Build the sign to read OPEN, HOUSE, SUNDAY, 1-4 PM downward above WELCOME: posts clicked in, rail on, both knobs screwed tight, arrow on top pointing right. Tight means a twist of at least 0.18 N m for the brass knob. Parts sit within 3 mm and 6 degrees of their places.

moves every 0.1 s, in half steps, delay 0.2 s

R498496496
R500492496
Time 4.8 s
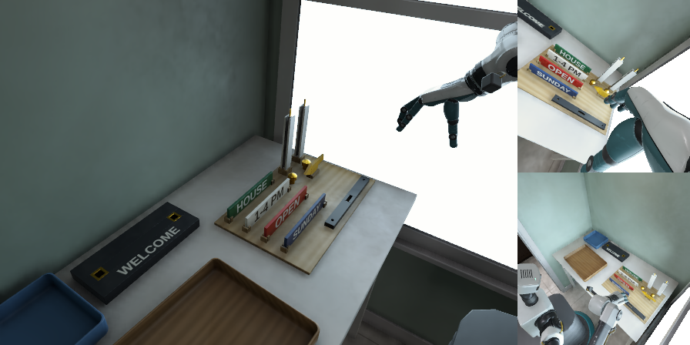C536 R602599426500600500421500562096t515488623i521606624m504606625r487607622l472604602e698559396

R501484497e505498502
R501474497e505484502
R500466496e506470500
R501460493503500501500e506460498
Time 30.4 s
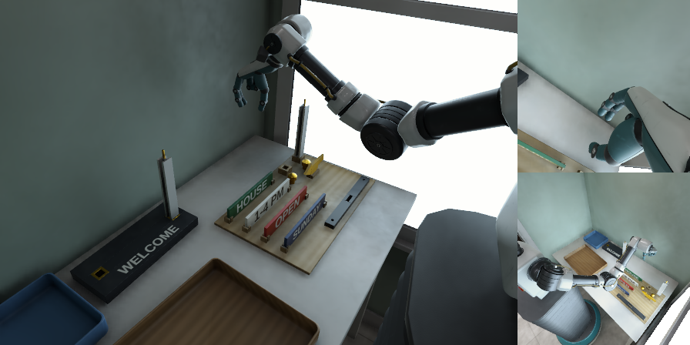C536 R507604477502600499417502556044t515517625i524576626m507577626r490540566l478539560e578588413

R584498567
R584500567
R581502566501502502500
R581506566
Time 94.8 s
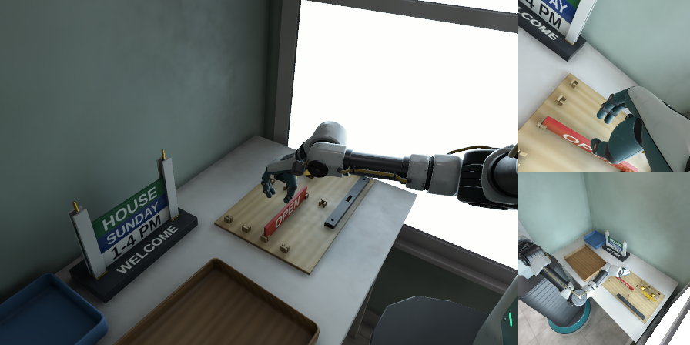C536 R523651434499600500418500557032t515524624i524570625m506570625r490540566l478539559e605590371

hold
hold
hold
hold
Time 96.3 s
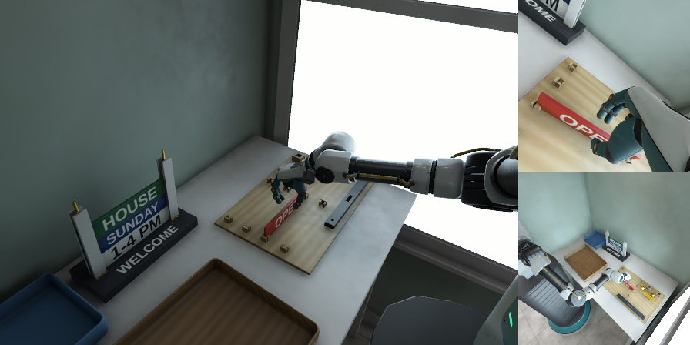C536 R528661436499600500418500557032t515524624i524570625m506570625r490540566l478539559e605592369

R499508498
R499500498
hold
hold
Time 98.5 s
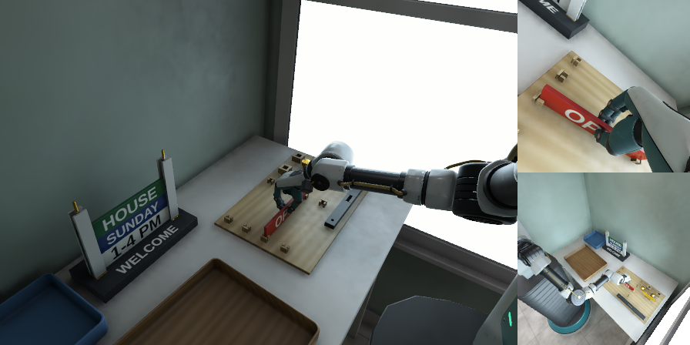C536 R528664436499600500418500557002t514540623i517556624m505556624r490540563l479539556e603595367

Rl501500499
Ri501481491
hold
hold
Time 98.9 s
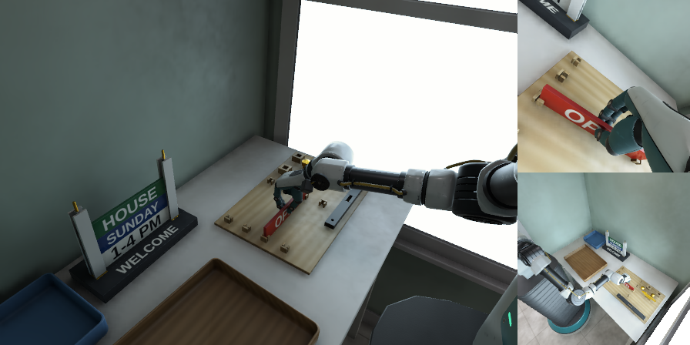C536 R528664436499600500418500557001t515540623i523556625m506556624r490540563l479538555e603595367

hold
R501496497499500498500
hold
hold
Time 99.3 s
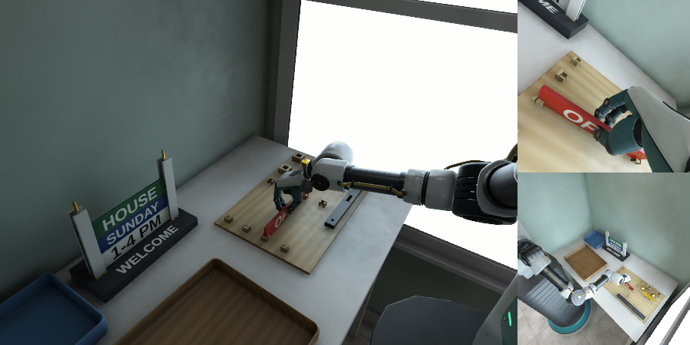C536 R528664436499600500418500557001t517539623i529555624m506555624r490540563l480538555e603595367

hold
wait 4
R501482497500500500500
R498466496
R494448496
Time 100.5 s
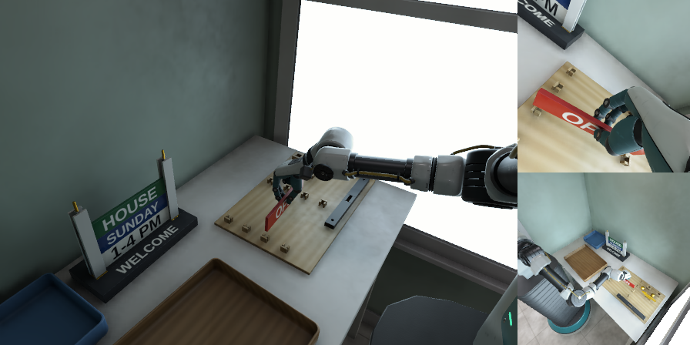C536 R524651435500600500418500558001t516539623i529554624m506556625r490540563l480538555e606589372

R420432473
R420436474
R420434473
R420436473
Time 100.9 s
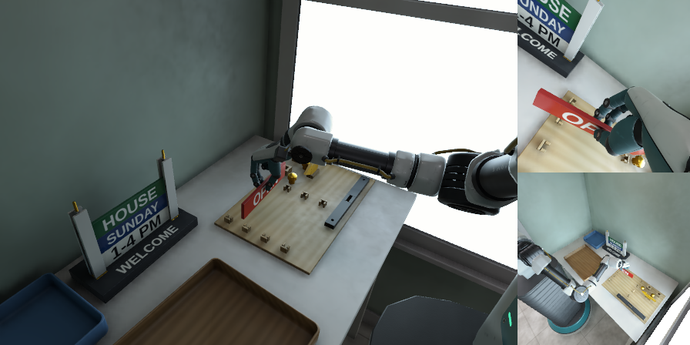C536 R508637430500600500418500558001t516539623i529554624m506556625r490540563l480538555e594594371

R420438473
R418440473500498500500
R418440473
R417438471
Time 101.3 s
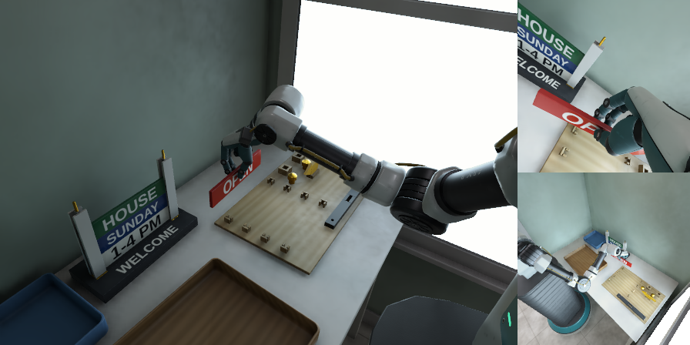C536 R490624424500600499418500557001t516539623i529554624m506556625r490540563l480538555e573600367

R419442471
R417442471
R416444470
R416446470
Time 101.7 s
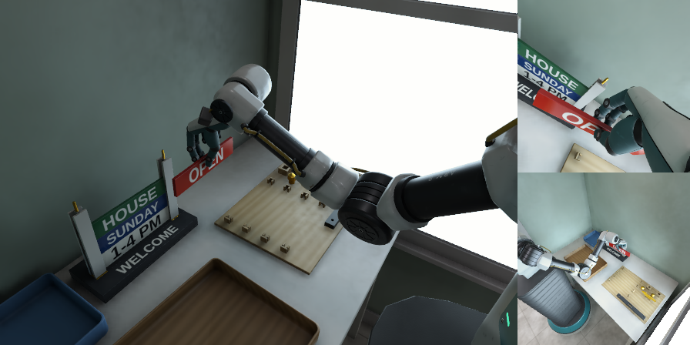C536 R472612419500600499418500557001t516539623i529554624m506556625r490540563l480538555e548598361

R414448470
R414452470
R412458469
R411470467
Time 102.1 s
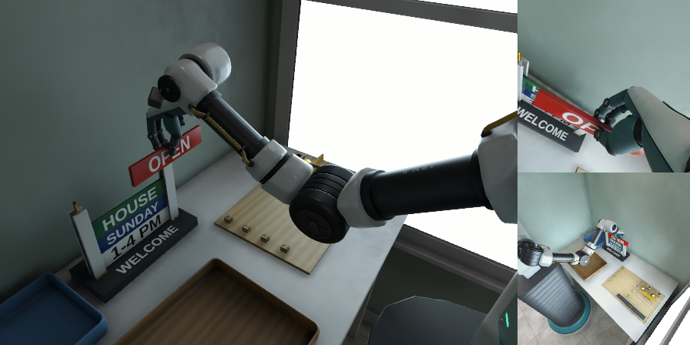C536 R456603414500600499418501557001t516539623i529554624m506556625r490540563l480538555e533592356

R414482469
R436508476
R466526486
R489522494
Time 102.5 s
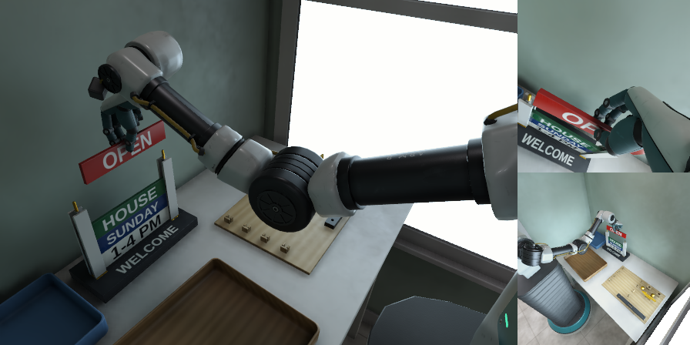C536 R435599407501600499418501557001t516539623i529554624m506556625r490540563l480538555e515578348

R498506496
hold
hold
R503502497506504515500
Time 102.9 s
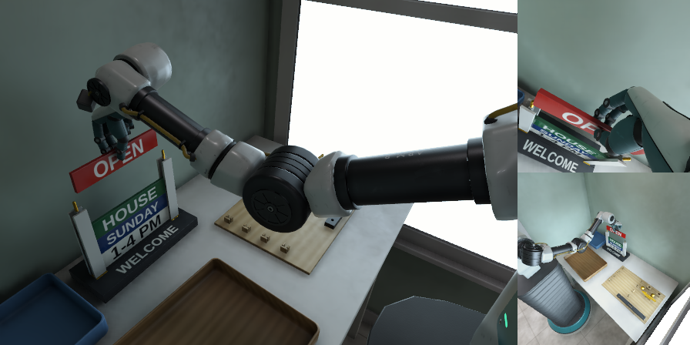C536 R434602407500600499418500557001t516539623i529554624m506556625r490540563l480538555e514578348

R507508495511508528500
R512520493514508529500
R512528493514504524500
R510534492513500521500
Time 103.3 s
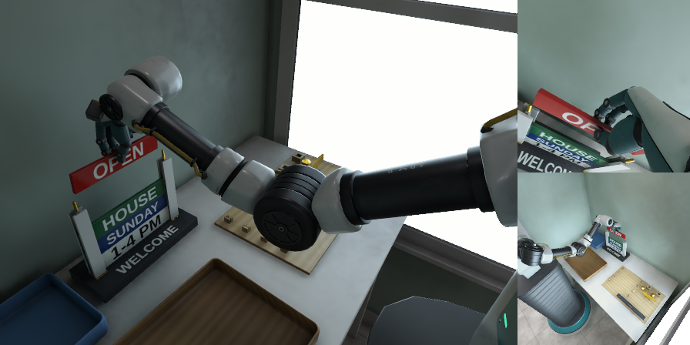C536 R434605407485599507422484560001t516539623i529554624m506556625r490540563l480538555e521589344

R508532492512500519500
R504522494
R502512495
R501504497
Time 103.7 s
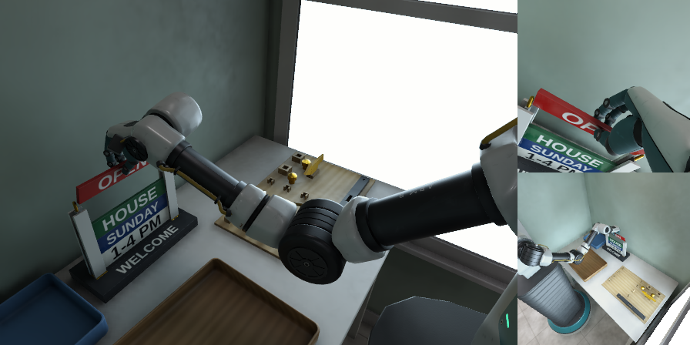C536 R435612406473595514425470559001t516539623i529554624m506556624r490540563l480538555e528598340

R503504497
R503502497
R505500496
R505498496
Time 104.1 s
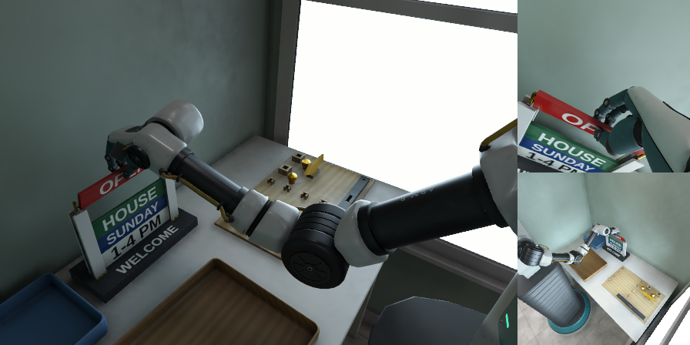C536 R435613406473595514425470558001t516539623i529554624m506556624r490540563l480538555e528598340

R505498496
R497498499493500488500
R493500503484500476500
R487498505480498472500
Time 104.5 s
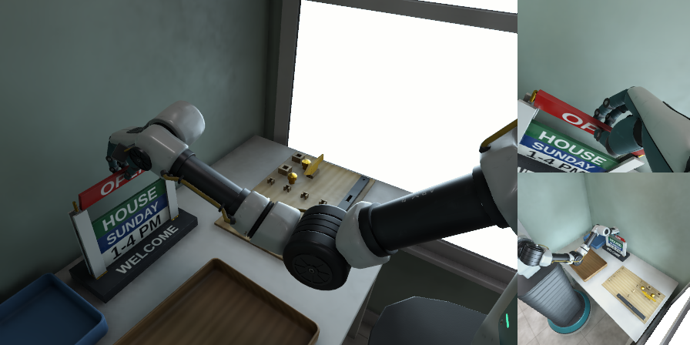C536 R436614406476596512424474559001t516539623i529554624m506556624r490540563l480538555e528597341

R487500505480498473500
R493502503489500483500
R497504499
R501504497
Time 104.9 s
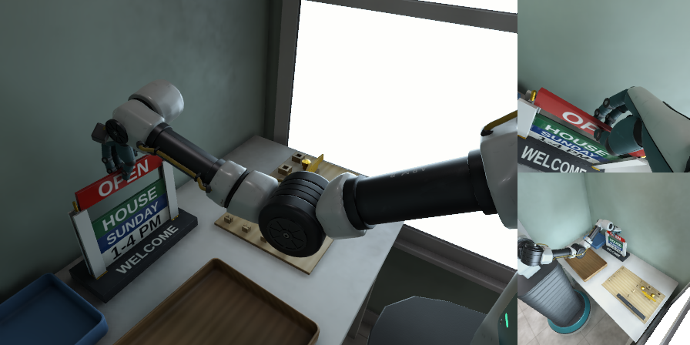C536 R434615407494600500421496561001t516539623i529554624m506556624r490540563l480538555e519585346

hold
R501496497
hold
R500498496
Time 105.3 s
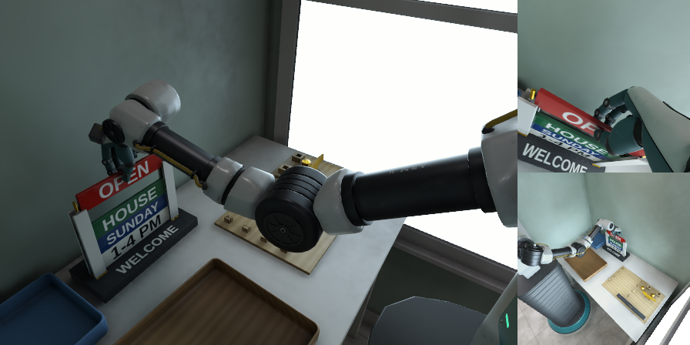C536 R434616407494600500421496561001t516539623i529554624m506556624r490540563l480538555e519585346

R498504496501500497500
R498516494502500495500
R498530494
R500540496
R502532499
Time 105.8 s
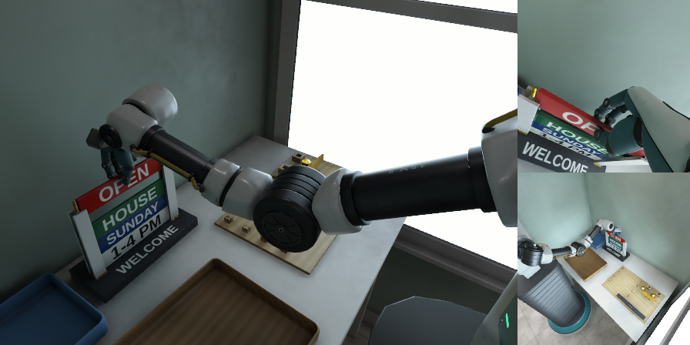C536 R433619407497600501421497561001t516539623i529554624m506556624r490540563l480538555e518585345

R502514499500500500500
R502502499
R501498497
hold
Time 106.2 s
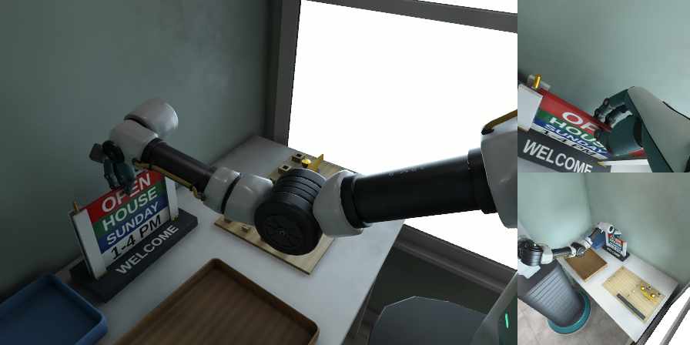C536 R433625407497600501421497561001t516539623i529554624m506556624r490540563l480538555e518586345

hold
R501500497t502520492i495491497m499491496
Rt500501500i500500501m500499500
Rt500498500i501502500m500502500
R501500497t500496500i501504500m500504500
R501484497t500490500i500511500m500511500r500500501l500500501
R501460497t500480500i498520500m500519500r500500502l500500503
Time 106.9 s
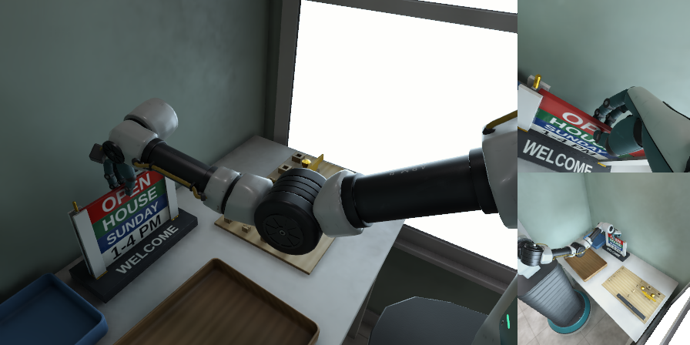C536 R433626407497600501421497561007t516535624i530556624m506558625r490540563l480538555e518586345

R504434498t500484500i496516500m501515500
R508420503t500491500i497509500r500500502
R523414519i497502500m500501500l500500501
R543418536i498501501r500500501
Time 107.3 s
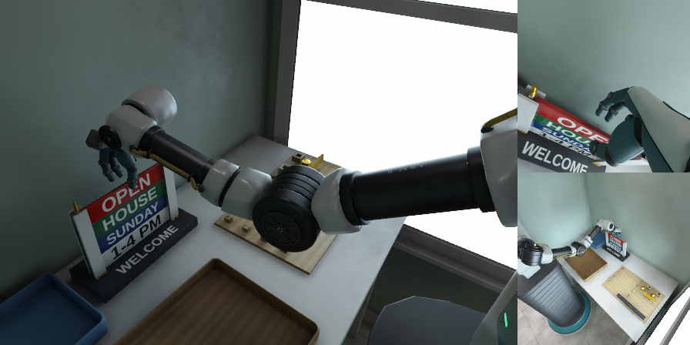C536 R434614407497600501421497561042t515518624i526575625m506575625r490540565l479538557e517584346

R566442551l500501501
R583470559
R592492555499498498500l500501501
R595504547i499499500
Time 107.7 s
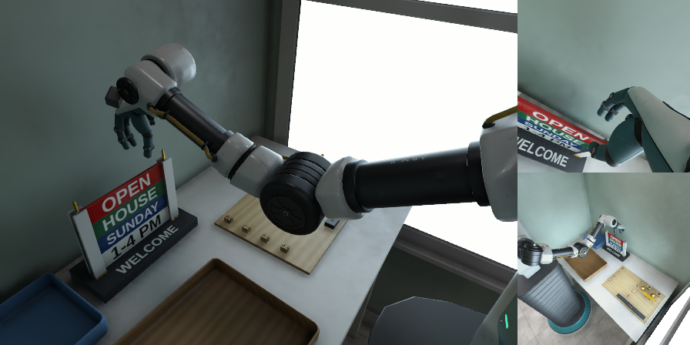C536 R447602418497600501421497561042t515518624i524576626m506575625r490540566l479539558e524584355

R597514540l500500501
R598520538
R597526536
R594528535
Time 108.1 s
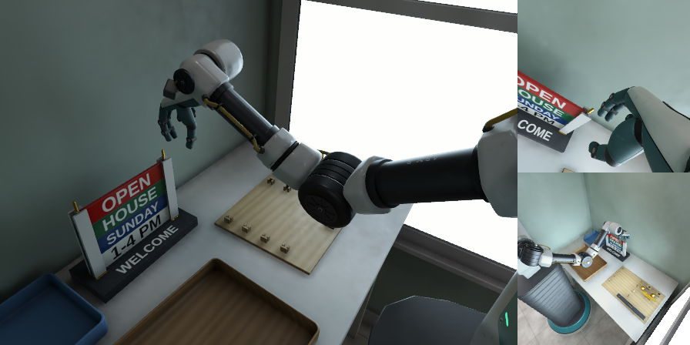C536 R465605427498600501420498561042t515518624i524575626m506575625r490540566l479539559e537590362

R596532534499498498500
R595534532
R595538532
R595538530
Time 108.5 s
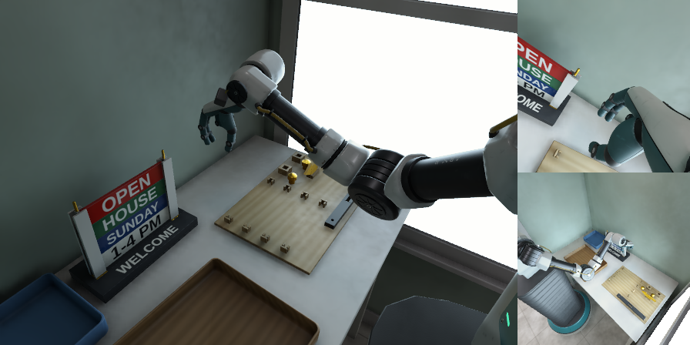C536 R488613436498600500420498560042t515518624i524575626m506575625r490540566l479539559e566593373

R596540530
R596540528
R596542528500498500500
R593544527
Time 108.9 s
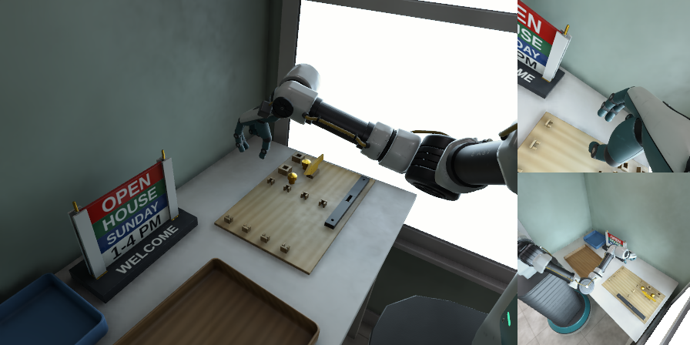C536 R509623443498600500420499560042t515518624i524575626m506575625r490540566l479539559e592585379

R593544527
R592546525499500498500
R593546522
R593546522
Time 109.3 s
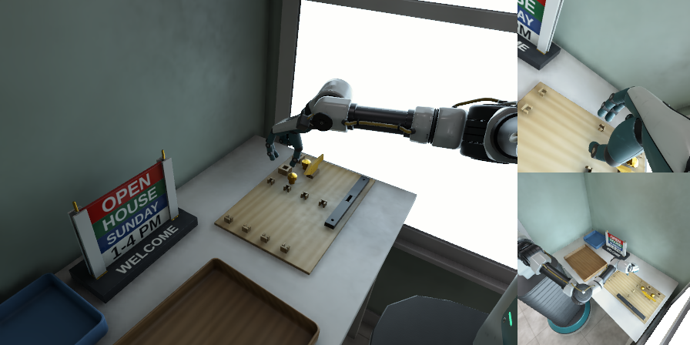C536 R529633449499600500419499559042t515518624i524575626m506575625r490540566l479539559e609569383

R593546520
R592548518502498499500
R593548516
R593548511
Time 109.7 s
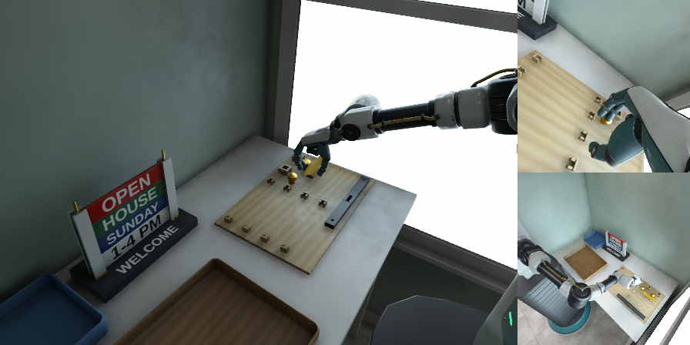C536 R549644454499600500419499558042t515518624i524575626m506575625r490540566l479539559e614558384

R591546506499500498500
R586546499
R571536488
R553524481
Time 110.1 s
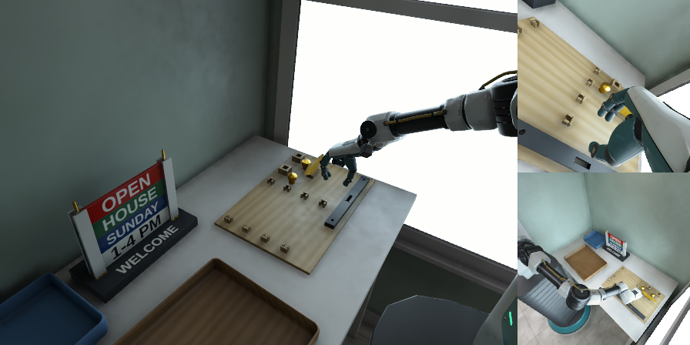C536 R569656457500600500419500558042t515518624i524575626m506575625r490540566l479539559e615561383

R528508484
hold
hold
hold
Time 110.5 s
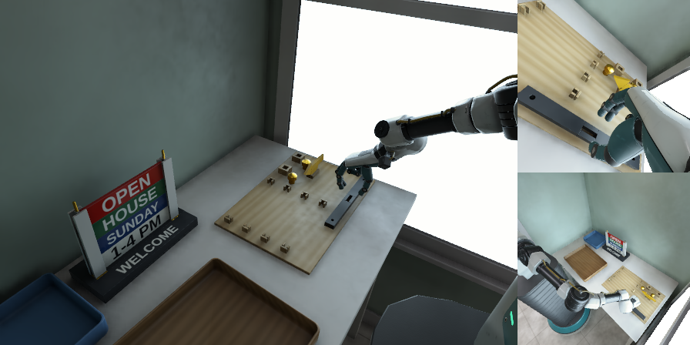C536 R576660454500600500419500558042t515518624i523575626m506575625r490540566l479539559e617560382

R498494496
hold
R500500496
R498512494
R497524493
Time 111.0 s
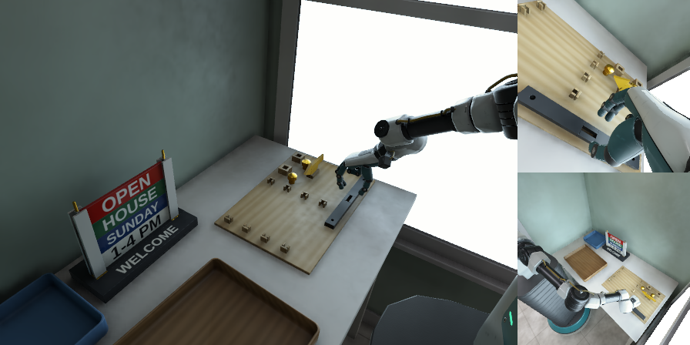C536 R576659454500600500419500558042t515518624i523575626m506575625r490540566l479539559e617560382

R497532493
R498530496
R497522497
R496510495
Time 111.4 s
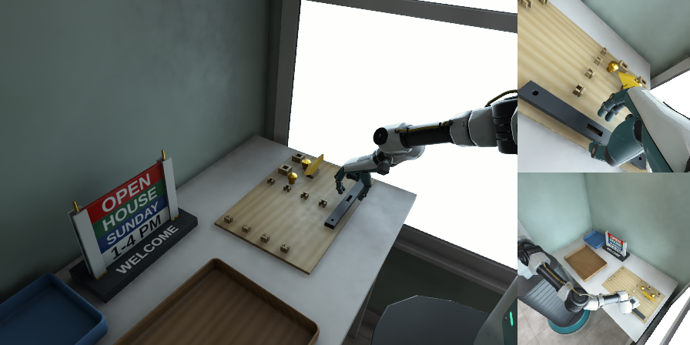C536 R576666454500600500419500558042t515518624i523575626m506575625r490540566l479539559e615571379

hold
R498496496
hold
hold
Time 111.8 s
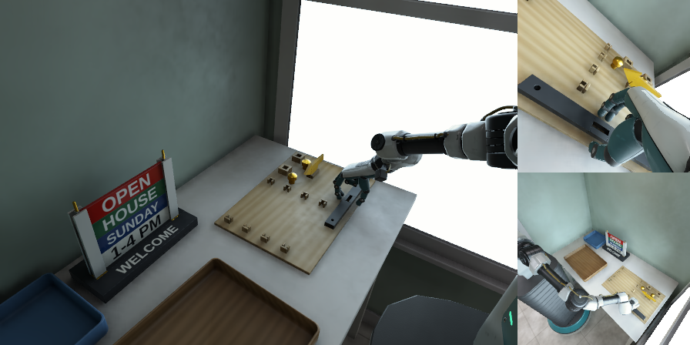C536 R576669454500600500419500558042t515518624i523575626m506575625r490540566l479539559e614573378

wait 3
R498494494
hold
R497494497
hold
Rt500505501i500494500m500495501
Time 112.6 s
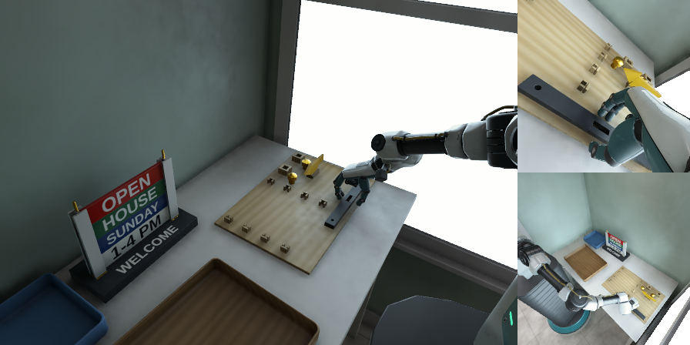C536 R576669454500600500419500558042t515518624i523575626m506575625r490540566l479539559e615573378

R498496496t500511501m500490501
R498498496t499511500i500494500
Rt499506500i500494500
Rt500508498i500495499m500496498
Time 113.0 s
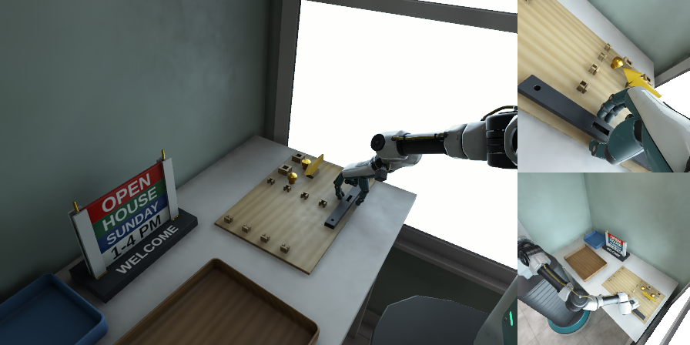C536 R576669454500600500419500558029t515525625i524570626m506568626r490540566l479539559e614574378

Rt503525491i499488496m500488494r500501498l500501498
Rt505539482i498482493m499481491r500500497l501500497
Rt504533486i498484495m499484493l501501497
Ri497483494m499482492r500500497l501501497
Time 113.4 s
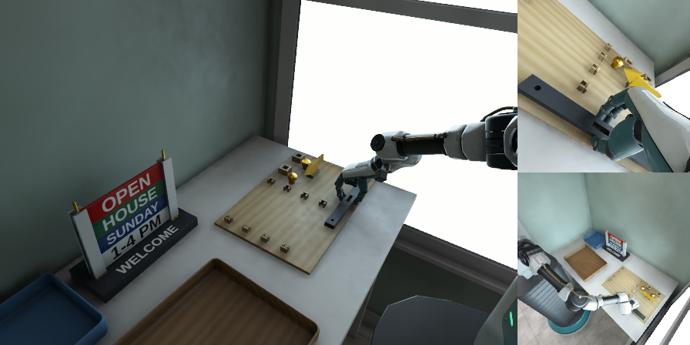C536 R576669454500600500419500558022t515529624i524566625m506566625r490540565l479539558e614574378

Rt503530488i498484495m500483493r500500497l500500498
Rt502527490i498485496m500485494l500500498
Rt502524491i499487496m500487495r499500497l500500498
Rt501520493i498489497m500489496l500501498
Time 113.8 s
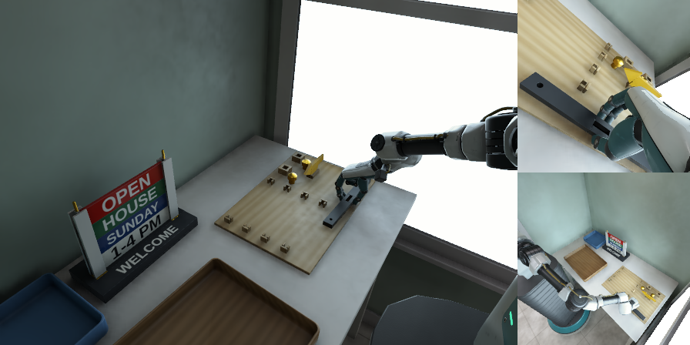C536 R576669454500600500419500558022t516529624i524566625m506566625r491540561l479540555e614574378

Rt501517495i499491498m500491497r500501497l500501498
Rt501515496i499492498r500501498l500501498
Rl502498502
Rl502497502
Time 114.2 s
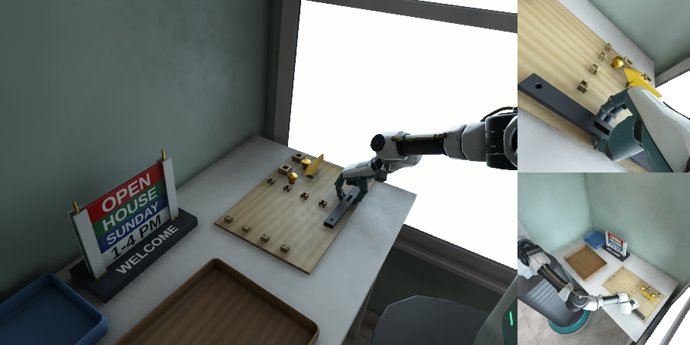C536 R576669454500600500419500558023t516528624i524566625m506566625r490541558l479541552e614574378

hold
hold
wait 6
R498480496
R495464498
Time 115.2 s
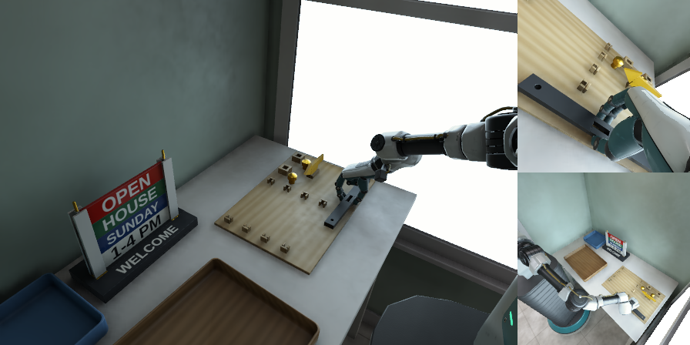C536 R576669454500600500419500558023t515528624i524566625m506566625r490541558l480538554e614574378

R470452501
R443446504
R421442502
R409442499
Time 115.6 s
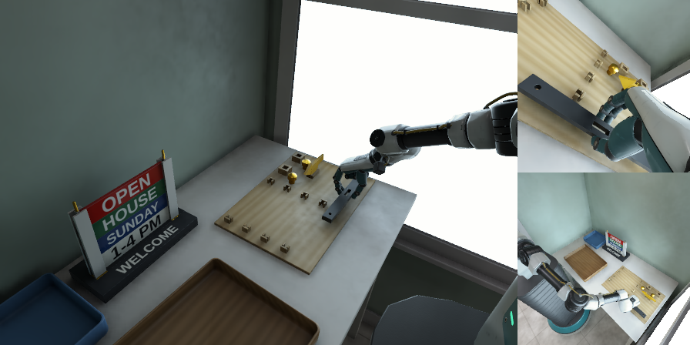C536 R570661455500600500419500558023t515528624i524566625m506566625r490541558l480538554e616566381

R405442489
R407444478
R406444472
R405444468
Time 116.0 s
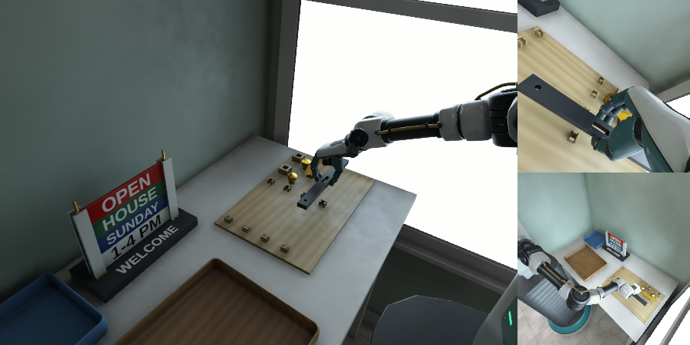C536 R553651454500600500418500558023t515528624i524566625m506566625r490541558l480538554e615564382

R406446465
R408448466500498500500
R408450464
R406450465
